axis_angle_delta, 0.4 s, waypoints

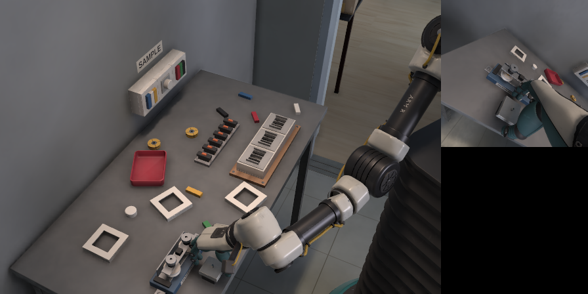R 605 -233 38, 0 0 -100, 48 -88 0, 68, tips 15 5 125, 24 88 125, 7 88 126, -10 40 66, -22 39 60. Base. Camera 948 333 1042, -40 -61 -68, -84 54 0

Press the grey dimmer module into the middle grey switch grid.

position: 0.0 0.0 -0.1; rotation: -0.56 -0.83 0.04 0.4; gripper: 6.2; thumb: 0.0 0.5 0.0; index: 0.0 -0.6 0.0; middle: 0.0 -0.6 0.0; ring: 0.0 0.0 -0.1; little: 0.0 0.0 0.0
base: 0.0 0.0 0.0
